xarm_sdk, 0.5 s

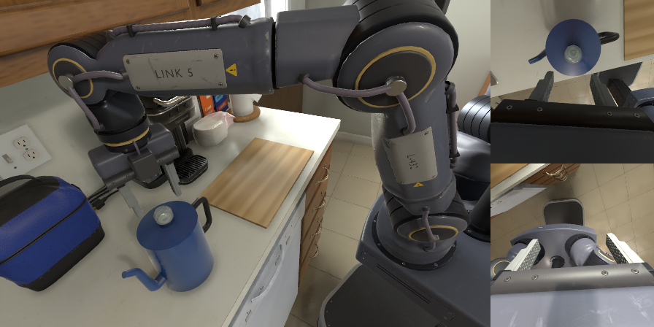R 268 -115 345, 0 0 -100, 0 -100 0, 110. L 349 573 256, 0 0 -100, 0 -100 0, 60. Base. Camera 2 613 549, 65 -44 -62, -62 -77 -11
right.set_servo_cartesian([268.3, -115.2, 344.9, 179.9, 0.1, 0.0])
right.set_gripper_position(850)
left.set_servo_cartesian([349.0, 573.5, 256.2, -179.8, 0.0, -0.2])
left.set_gripper_position(461)
base.move(0.0, 0.0, 0.0)

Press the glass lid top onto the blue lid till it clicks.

right.set_servo_cartesian([267.6, -115.2, 344.9, 180.0, 0.1, 0.0])
left.set_servo_cartesian([303.8, 573.1, 270.3, -179.9, 0.1, -0.2])
base.move(0.0, 0.1, 0.0)
